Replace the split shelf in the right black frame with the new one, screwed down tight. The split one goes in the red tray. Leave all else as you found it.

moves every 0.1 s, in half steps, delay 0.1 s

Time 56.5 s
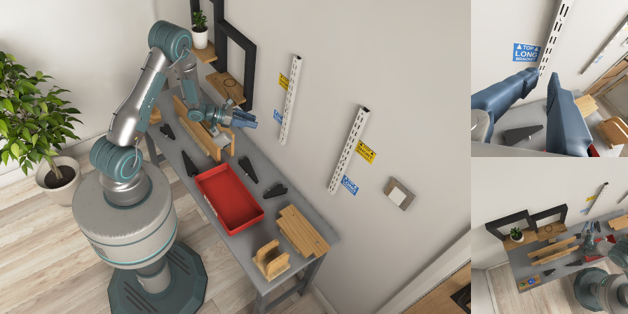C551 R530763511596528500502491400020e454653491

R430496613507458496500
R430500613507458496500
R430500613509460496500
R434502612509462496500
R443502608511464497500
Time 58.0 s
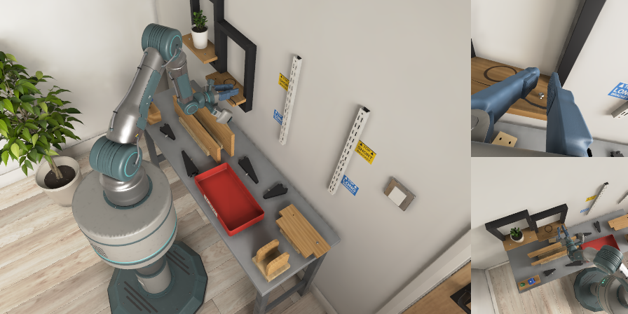C551 R511764565582517555556500417020e447663503

R501498496
R503498497
hold
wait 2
R499500498
R499504498
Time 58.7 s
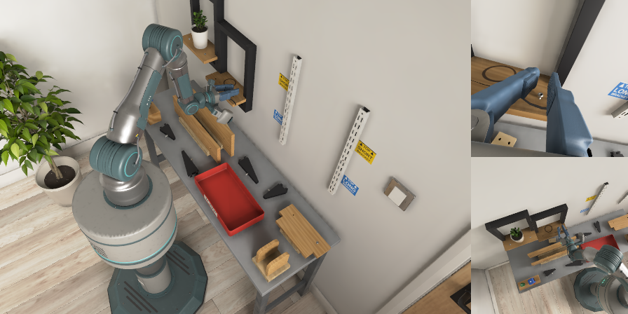C551 R511765565582517555556500417020e447663503

R500508498
R500508500
R500508500
R498508500
R499510498
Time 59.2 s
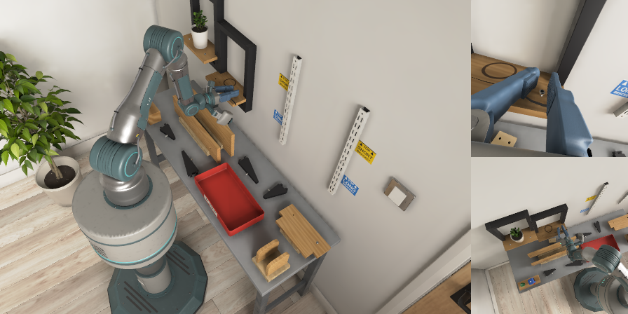C551 R511767565582517555556500417020e447665504

R499510498
R500508498
R500498498
hold
hold
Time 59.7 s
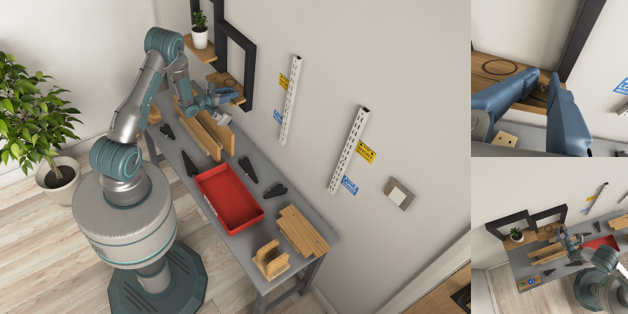C551 R511769565582517555556501417019e448667505

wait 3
R499498496500500500489
hold
hold
R500498498
R501496496
R501494496
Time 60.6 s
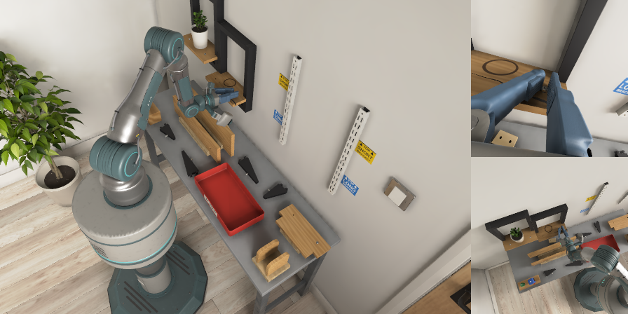C551 R511769566582517555556500417010e447667505

R501492496
hold
hold
hold
hold
